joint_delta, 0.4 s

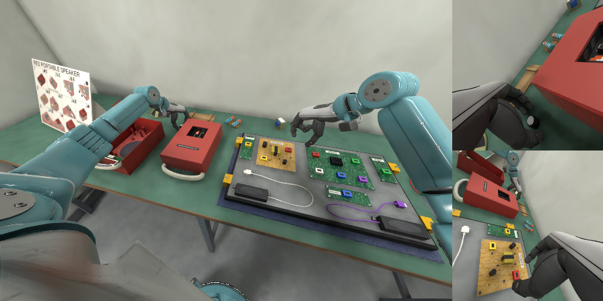R joints 82 8 -47 70 63 -81 -14, 622 5 151, 0 0 -100, 48 88 0, 23, tips 15 21 125, 15 74 125, 7 43 74. L joints 57 55 -29 59 70 -58 -19, 618 530 16, 0 0 -100, -100 9 0, 41, tips 15 -19 124, 24 -75 125, 6 -75 125. Torso joints 205. Base. Head 29 46. Camera 183 39 479, 61 33 -72, 48 -88 0

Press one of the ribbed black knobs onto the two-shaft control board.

R500500500500500500500501t499500500i500500500m500500500 L500500500500500500500486t500494500i500509500m500507500 B500500500
